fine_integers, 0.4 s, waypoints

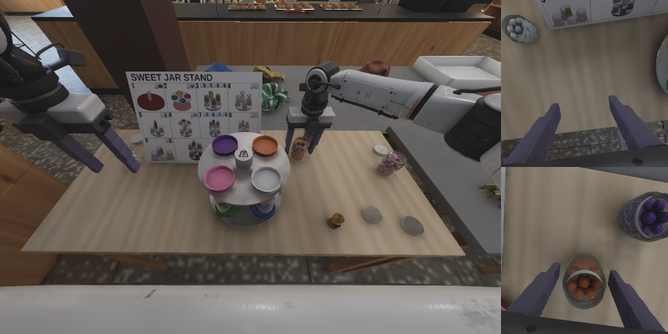R 570 -178 42, 0 0 -100, 1 -100 0, 76. L 381 315 189, 0 0 -100, 0 -100 0, 76. Base. Head 0 53. Camera 144 0 496, 60 0 -80, 0 -100 0
56974,-17836,4199,31398,82,-40,7621,38064,31507,18866,-31398,-58,-18,7634,0,0,0,11,9214

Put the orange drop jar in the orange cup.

56970,-17844,4301,31406,79,-19,4706,38060,31508,18865,-31399,-58,-17,7634,-18,0,0,2,9209
